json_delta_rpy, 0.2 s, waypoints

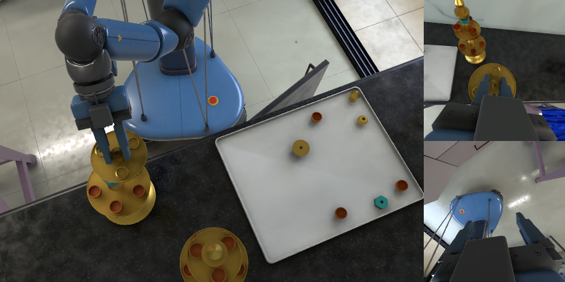R 240 -220 -1, 0 0 -100, 0 -100 0, 94. L 637 -84 339, 64 11 -76, 17 -99 0, 24. Base. Camera 910 74 1062, -37 3 -93, 8 100 0

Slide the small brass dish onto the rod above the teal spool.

{"right": {"position": {"x": -0.4, "y": 0.2, "z": 0.2}}, "left": {"position": {"x": 1.8, "y": -32.2, "z": 3.7}, "rotation": {"roll": -0.1, "pitch": 0.0, "yaw": -1.2}, "grip": 0.16}, "base": {"forward": 0.0, "left": 0.1, "turn_left": 0.0}}
